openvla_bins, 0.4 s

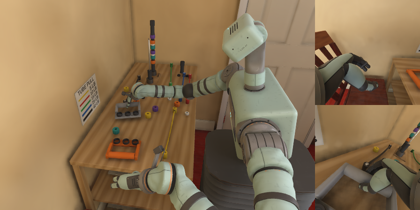R -189 0 1345, -41 78 47, -7 -54 84, 23, tips 12 22 104, 17 59 105, 4 57 105. L -98 234 686, -19 27 95, 96 -16 24, 42, tips 12 -12 104, 18 -66 105, 4 -67 105. Base. Camera 773, -1 -84 -55

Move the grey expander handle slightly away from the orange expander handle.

129 141 137 128 128 128 27 128 128 128 128 128 128 128 128 128 128 128 128 128 128 128 132 128 128 128 128 128 128 128 128 128 128 128 128
